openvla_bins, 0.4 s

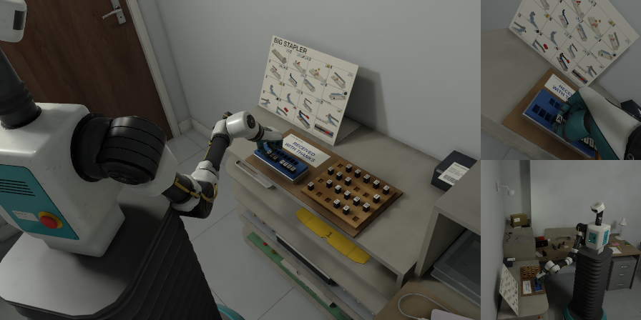R 102 -28 1353, 15 73 67, 75 -52 40, 4, tips 15 33 124, 15 60 126, 7 44 69, -10 41 62, -22 40 56. Base. Camera 965, -15 -73 -67

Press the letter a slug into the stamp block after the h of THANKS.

129 135 133 128 128 128 0 129 136 125 130 119 124 128 128 126 128 128 126 128 129 128 128 128 128
